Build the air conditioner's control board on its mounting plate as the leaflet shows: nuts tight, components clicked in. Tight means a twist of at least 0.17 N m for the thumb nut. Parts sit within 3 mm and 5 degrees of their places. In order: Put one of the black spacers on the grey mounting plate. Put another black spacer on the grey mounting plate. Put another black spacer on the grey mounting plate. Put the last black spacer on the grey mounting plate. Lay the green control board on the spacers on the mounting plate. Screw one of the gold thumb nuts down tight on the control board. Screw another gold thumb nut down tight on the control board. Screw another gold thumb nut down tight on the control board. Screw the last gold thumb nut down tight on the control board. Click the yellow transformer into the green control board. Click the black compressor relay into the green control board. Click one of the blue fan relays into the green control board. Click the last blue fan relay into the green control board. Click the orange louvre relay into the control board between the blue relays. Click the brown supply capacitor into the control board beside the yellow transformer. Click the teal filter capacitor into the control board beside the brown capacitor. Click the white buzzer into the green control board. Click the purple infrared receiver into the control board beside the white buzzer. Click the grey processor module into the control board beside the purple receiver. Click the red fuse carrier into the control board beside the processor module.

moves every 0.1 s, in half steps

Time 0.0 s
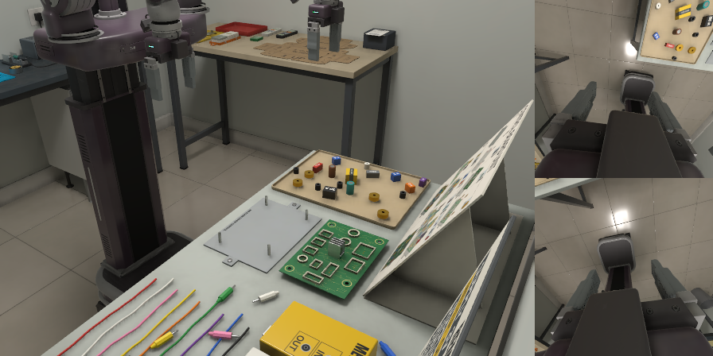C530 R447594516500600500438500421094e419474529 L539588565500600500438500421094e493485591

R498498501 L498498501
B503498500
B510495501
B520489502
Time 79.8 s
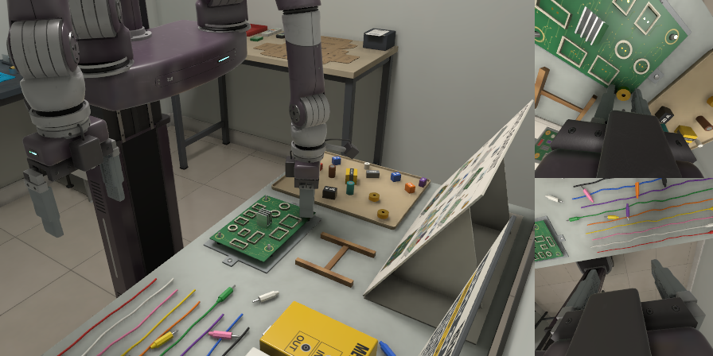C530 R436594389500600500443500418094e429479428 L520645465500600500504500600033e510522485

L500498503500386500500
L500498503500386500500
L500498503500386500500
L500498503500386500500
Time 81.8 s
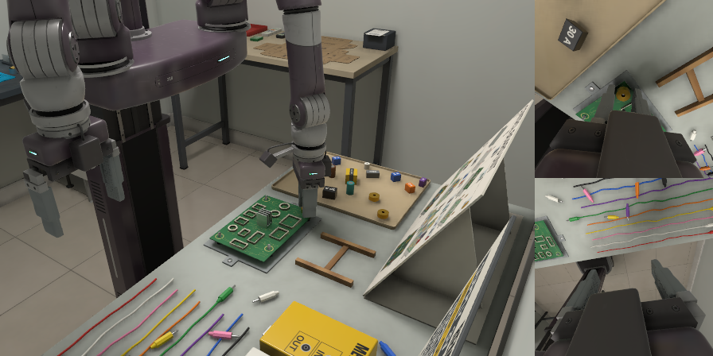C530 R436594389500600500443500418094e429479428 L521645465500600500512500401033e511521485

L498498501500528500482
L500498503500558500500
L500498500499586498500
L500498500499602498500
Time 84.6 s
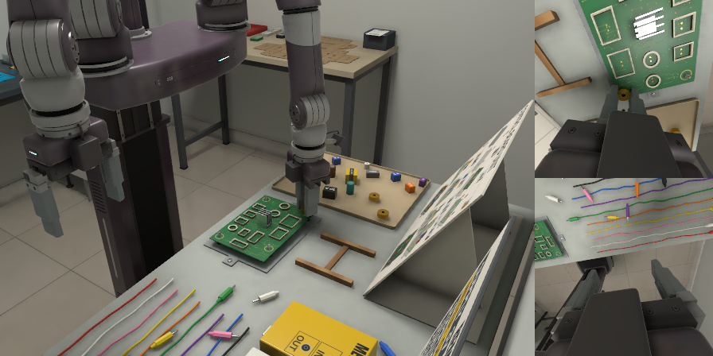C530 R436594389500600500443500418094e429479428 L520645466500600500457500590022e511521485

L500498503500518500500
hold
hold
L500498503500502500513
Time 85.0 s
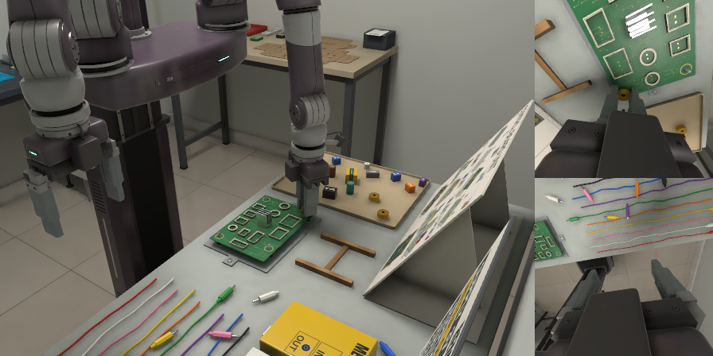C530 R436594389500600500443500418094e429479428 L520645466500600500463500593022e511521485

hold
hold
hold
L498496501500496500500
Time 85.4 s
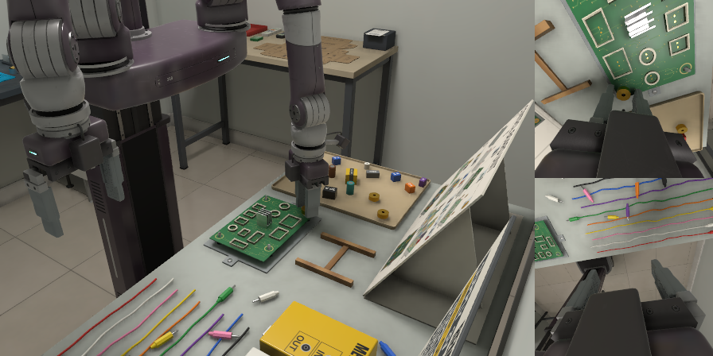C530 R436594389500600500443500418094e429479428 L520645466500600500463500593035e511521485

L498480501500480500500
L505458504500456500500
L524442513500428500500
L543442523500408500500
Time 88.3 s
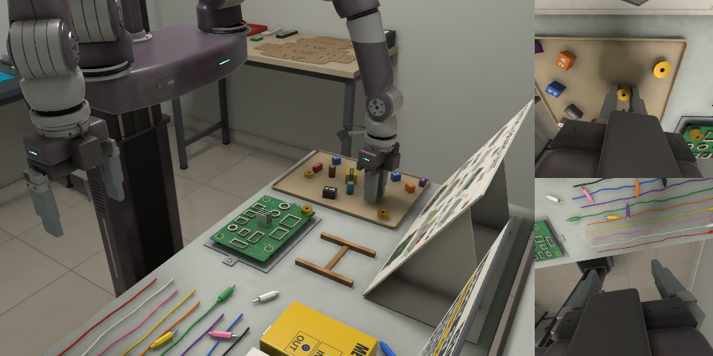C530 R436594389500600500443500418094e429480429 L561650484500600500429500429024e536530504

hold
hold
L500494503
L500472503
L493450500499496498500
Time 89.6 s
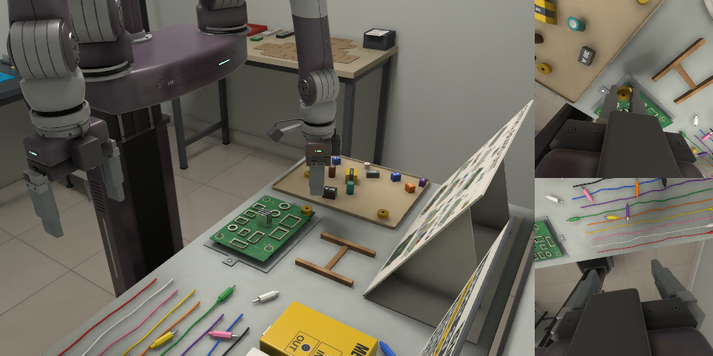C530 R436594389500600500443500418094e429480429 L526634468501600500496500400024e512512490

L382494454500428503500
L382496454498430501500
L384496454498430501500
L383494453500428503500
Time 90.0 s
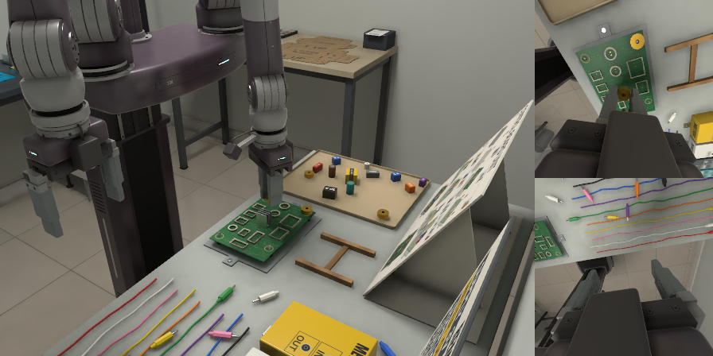C530 R436594389500600500443500418094e429480429 L498633457501600501552500415024e494511483

L383494453500428503500
L387496455498434501500
L406508464498456501500
L430520474500480503500
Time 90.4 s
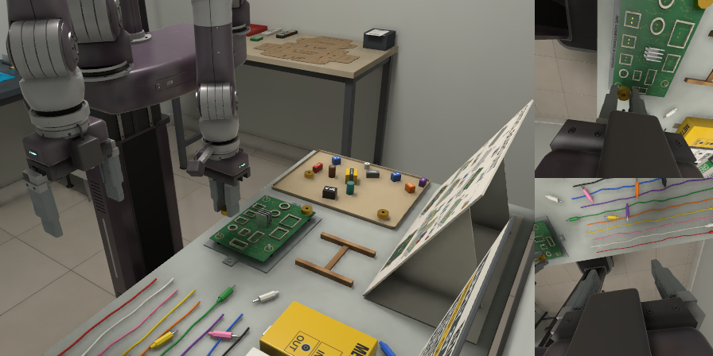C530 R436594389500600500443500418094e429479429 L477634448501600501581500441024e478513479

L461526486
L488524496
L498516501
hold
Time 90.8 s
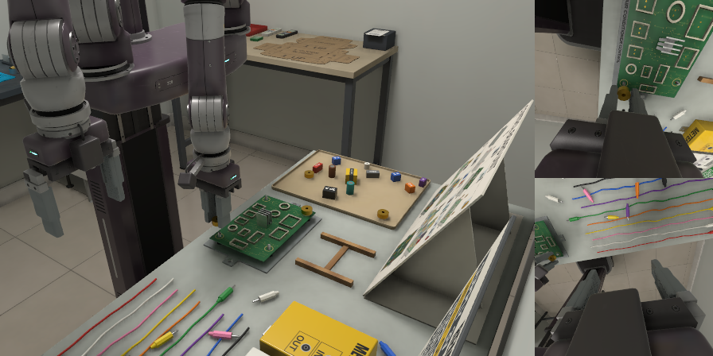C530 R436594389500600500443500418094e429479429 L474638446500600501581501442024e475518477

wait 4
L500498503
hold
hold
L501506504
L502516506
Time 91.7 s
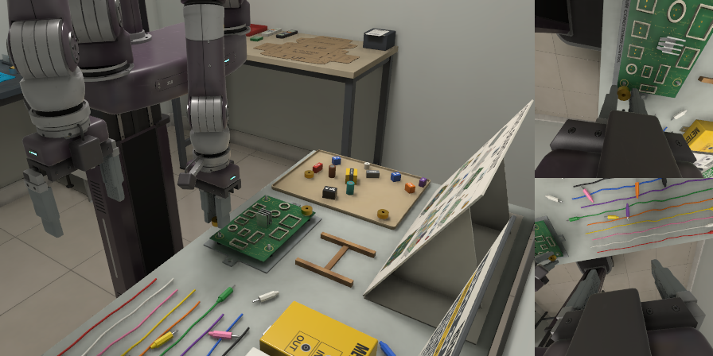C530 R436594389500600500443500418094e429479429 L474639447500600501581501442024e475519477

L502520503
L501518502
L500514503
L500510503
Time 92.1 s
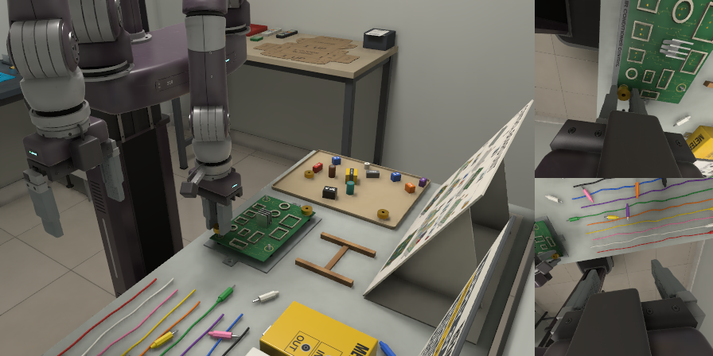C530 R436594389500600500443500418094e429479429 L474643447500600501581501442024e475522476

L500508503
L500508503
L500506503
hold
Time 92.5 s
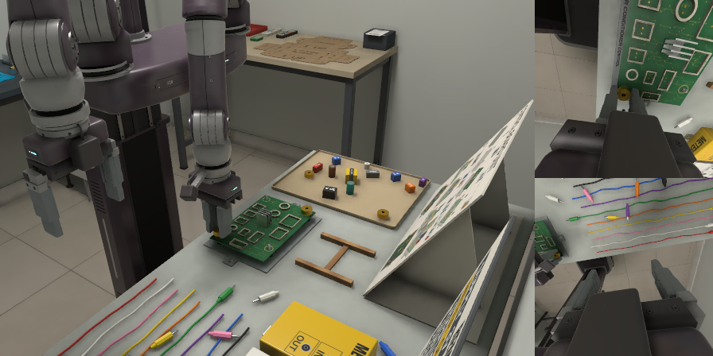C530 R436594389500600500443500418094e429479429 L474645447500600501581500442024e475524476

hold
hold
L501498502
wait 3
L500498503
hold
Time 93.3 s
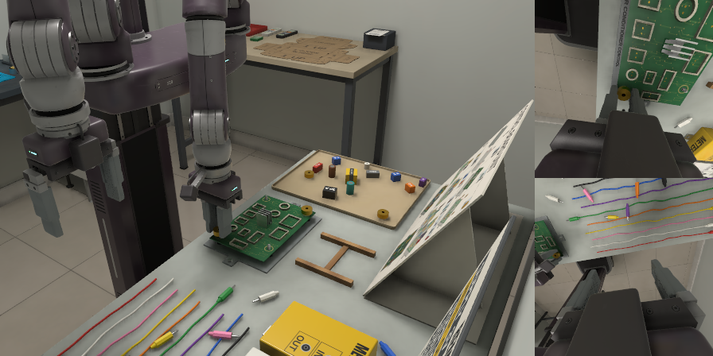C530 R436594389500600500443500418094e429479429 L474645447500600501581500442024e475524476

hold
hold
L500500503500526500505
L500502503500558500500
L500502503500586500500
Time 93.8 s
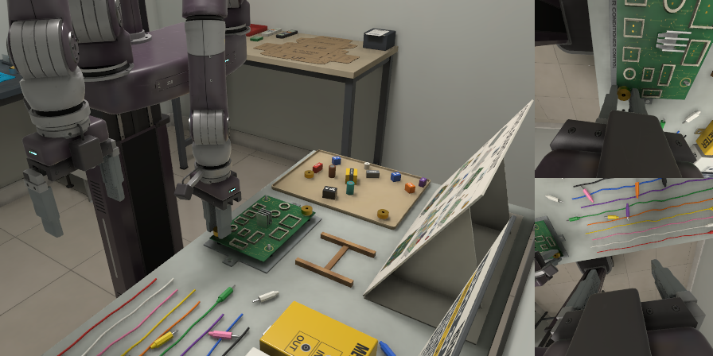C530 R436594389500600500443500418094e429479429 L474645447500600501568501427024e475524476

L500502503500604500500
L501502502500610500500
L501502502498612501500
L501502502498614501500
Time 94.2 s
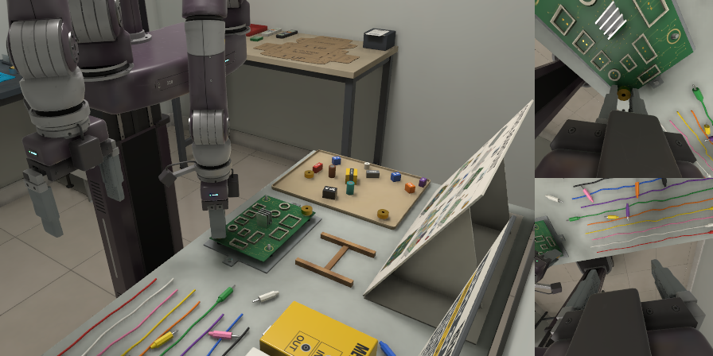C530 R436594389500600500443500418094e429480429 L474645447500600501507501400024e475524476

L501502502499614498500
L500502500499612498500
L500502500500612500500
L500502500500614500500
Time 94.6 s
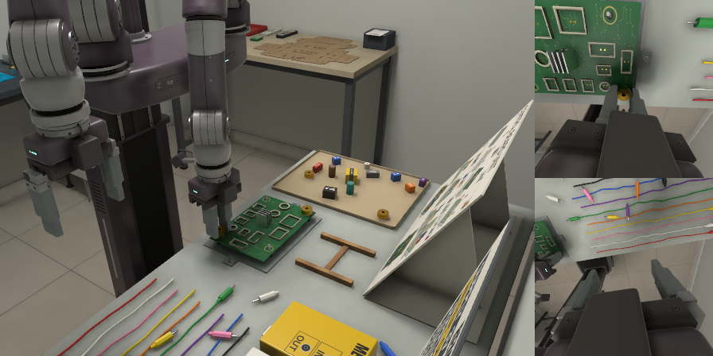C530 R436594390500600500443500418094e429480429 L474645447500600501424500435024e475524476

L500502500499614498500
L500502500497614500500
L498502501500612500500
L498502501500614500500
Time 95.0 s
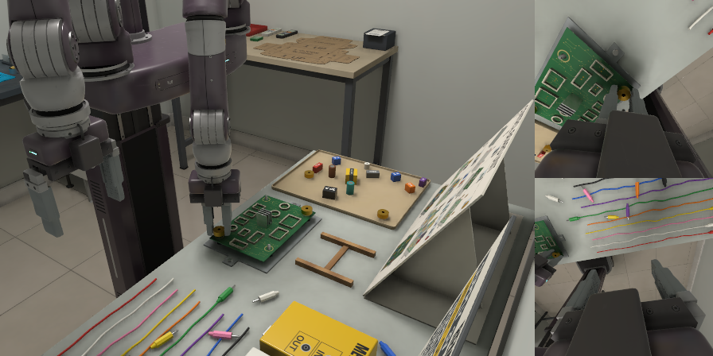C530 R436594389500600500443500418094e429480429 L474645447500600500401500513024e475524476

L498502501500614500500
L498502501497614500500
L498502501498614501500
L498502501500612500500
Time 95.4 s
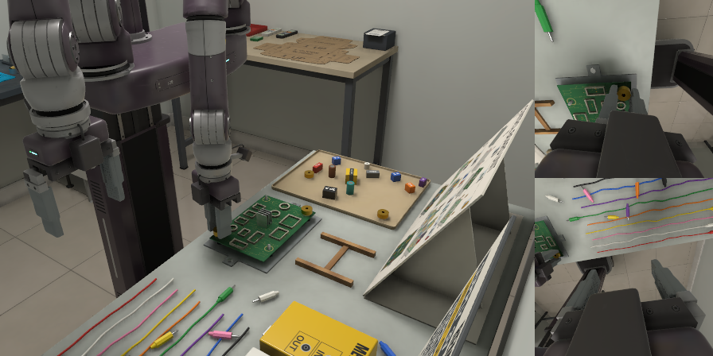C530 R436594389500600500443500418094e429480429 L474645447500600500435500576024e475524476

L498502501499612498500
L498500501499614498500
L498500501500614500500
L498500501498614501500
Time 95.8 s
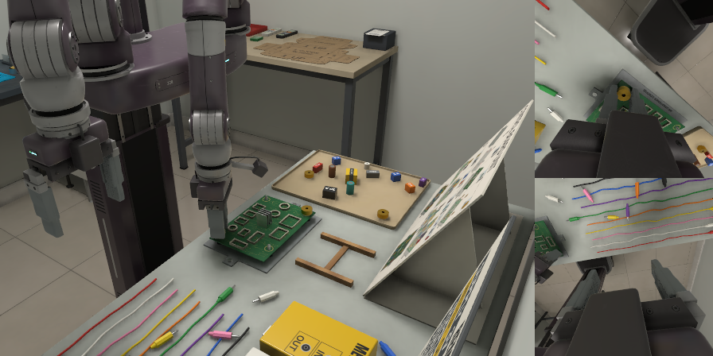C530 R436594389500600500443500418094e429480429 L474645447500600500522500598024e475524476

L498500501498614501500
L498500501500612500500
L500500503500608500500
L500500503498594501500
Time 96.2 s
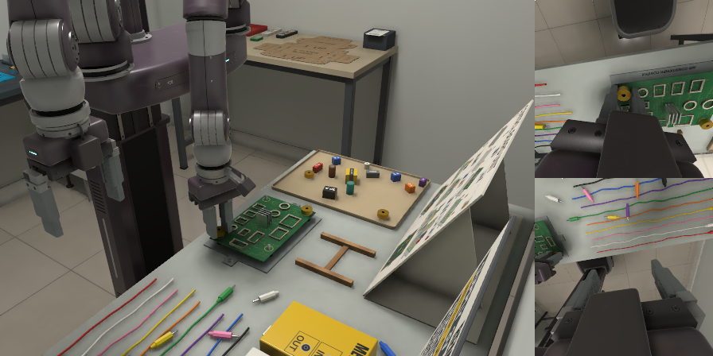C530 R436594389500600500443500418094e429480429 L474645447500600501587500550024e475524476

L500500503498572501500
L500500503500542500500
hold
hold
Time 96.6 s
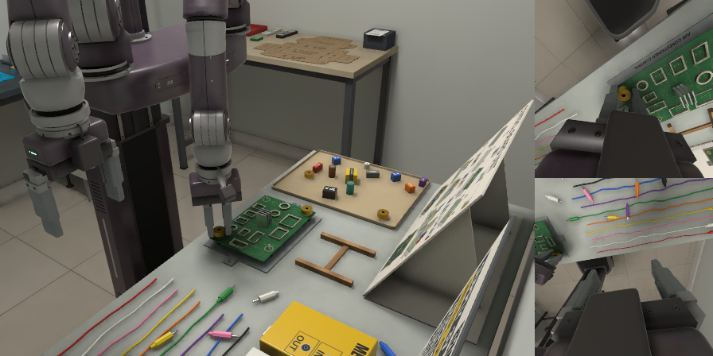C530 R436594389500600500443500418094e429479429 L474645447500600501599500517024e475524476

L500500503500480500510
L500500503500456500509
L500500503500428500500
L500498503500404500500
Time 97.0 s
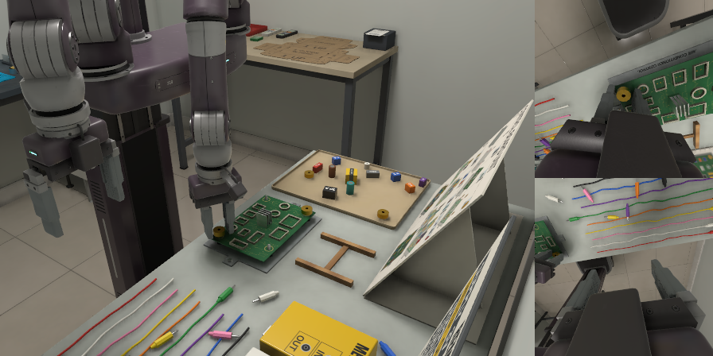C530 R436594389500600500443500418094e429480429 L474645447500600501589500546033e475524476

L500498503500388500500
L500498503499382498500
L498498501500380500500
L498498501500380500500
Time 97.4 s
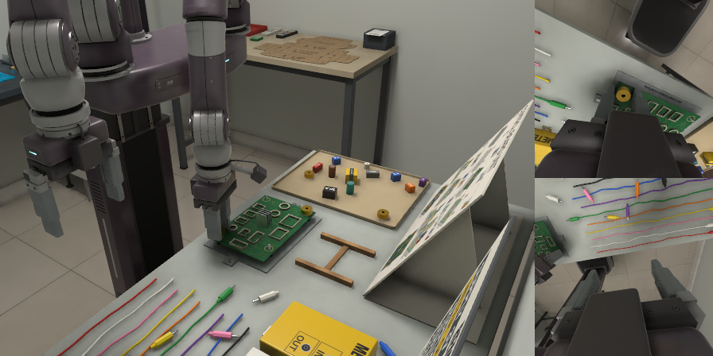C530 R436594389500600500443500418094e429479429 L474645447500600500524500597033e475524476

L500498503500378500500
L500498503500380500500
L500498503500380500500
L500498503500380500500
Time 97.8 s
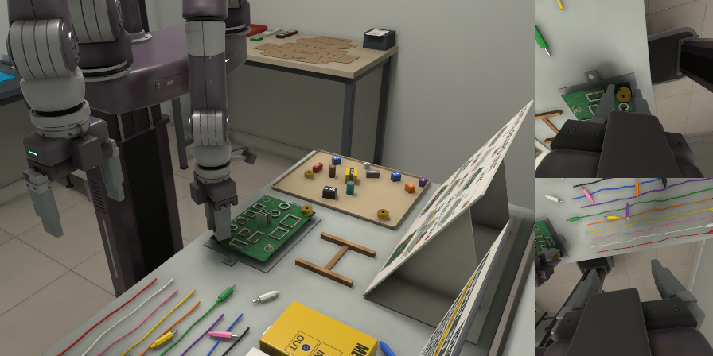C530 R436594389500600500443500418094e429479429 L474645447500600500440500580033e475524476

L500498503500378500500
L498498501500378500500
L498498501498380501500
L501498502498380501500
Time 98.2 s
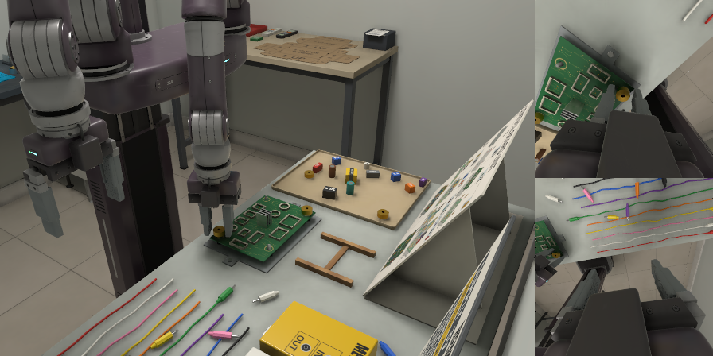C530 R436594389500600500443500418094e429479429 L474645447500600500400500503033e475524477

L501498502500378500500
L500498503500380500500
L498498501500380500500
L498498501498380501500
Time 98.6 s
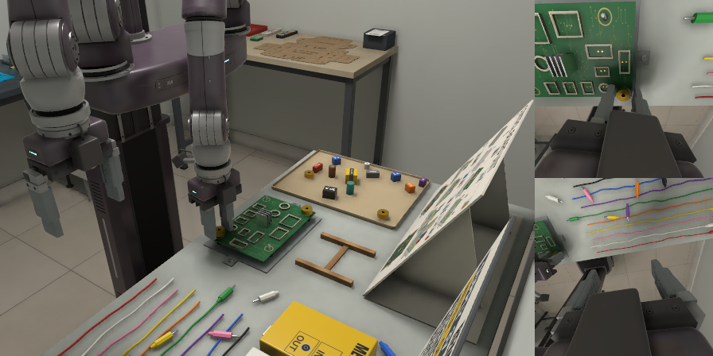C530 R436594389500600500443500418094e429479429 L474645447501600500435501424033e475524477

L500498503498378501500
L501498504500380500500
Re499502498 L500498503500380500500e500498493
L500498503500380500500
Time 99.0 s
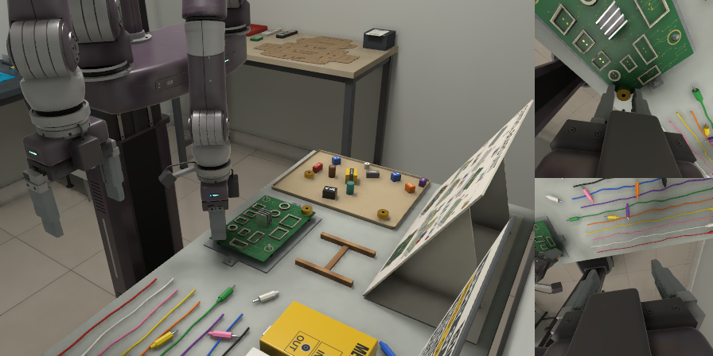C530 R436594389500600500443500418094e429480429 L474645447500600500508500400033e475524476

L500498503498380501500
L501498502498382501500
L500498503500398500500
L500498503500422500500
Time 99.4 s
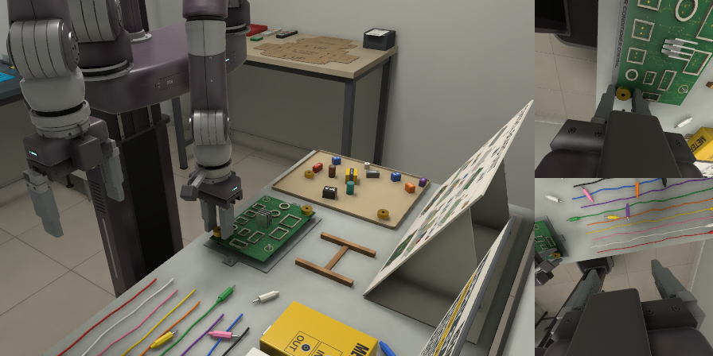C530 R436594389500600500443500418094e429480429 L474645447500600500581500442033e475524476

L500498503500456500500
hold
L500500503500498500500
hold
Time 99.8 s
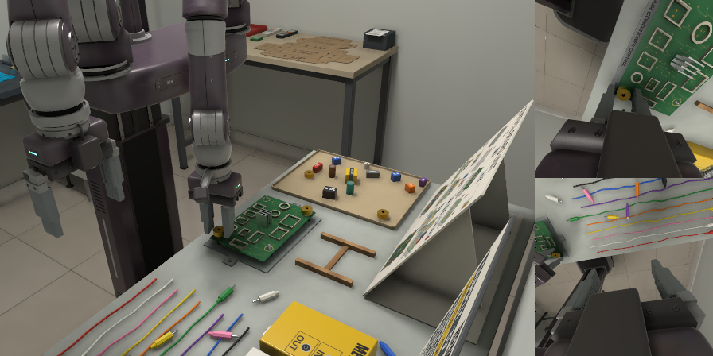C530 R436594389500600500443500418094e429480429 L474645447500600500594500466033e475524476

L500498503500506500486
L500498503500530500500
L500498503500558500500
L500498503500588500500
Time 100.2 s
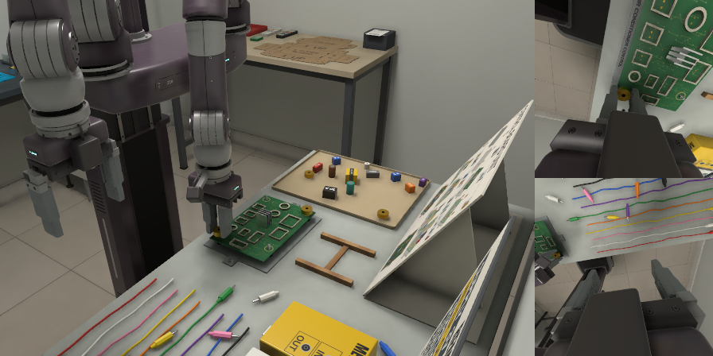C530 R436594389500600500443500418094e429480429 L474645447500600501585500447024e475524476

L500498503500608500500
L500498503500616500500
L498498501500618500500
L498498501500620500500
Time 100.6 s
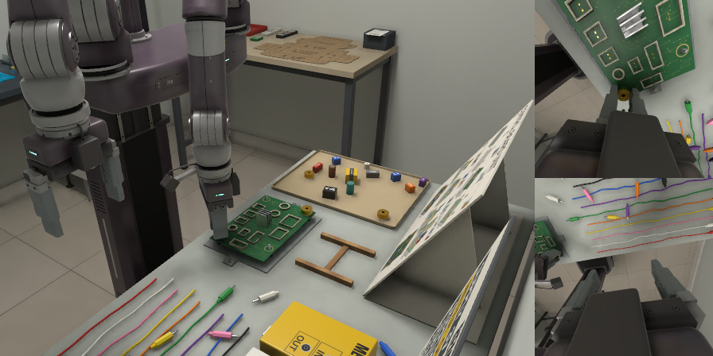C530 R436594389500600500443500418094e429480429 L474645447500600501529501404024e475524476

L498498501498618501500
L498498501498618501500
L498498501500618500500
L498498501499620498500
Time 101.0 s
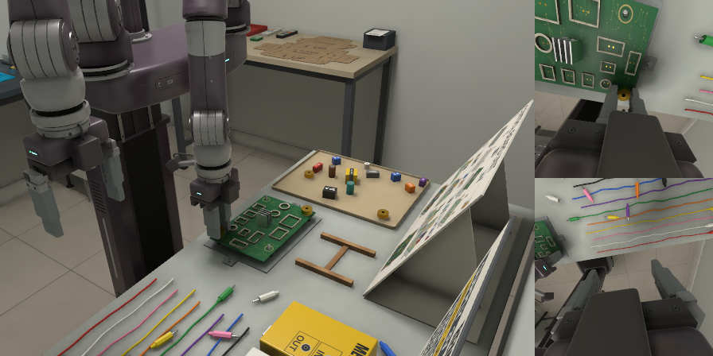C530 R436594389500600500443500418094e429480429 L474645447500600500436500423023e475524476

L498498501499618498500
L498498501500618500500
L498498501500618500500
L498498501500618500500
